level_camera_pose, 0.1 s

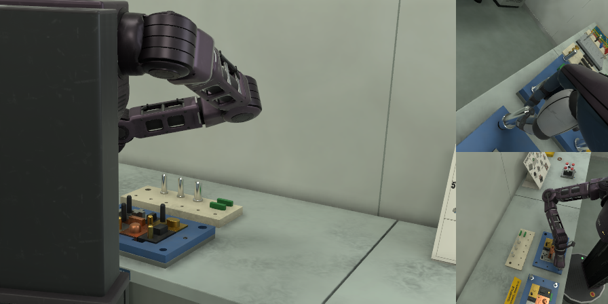R -324 454 1312, -2 100 0, -97 -2 25, 5, tips 14 27 104, 14 50 105, 5 38 52, -8 35 47, -19 35 43. Base. Camera 1371, 1 25 97, 100 -3 0
R419613578498600500403498525005t500500500i500500500m500500500r500500500l500500500 B500500500

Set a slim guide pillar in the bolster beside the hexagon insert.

R419614578498600500403498525000t501510497i501490497r500499501l500500501
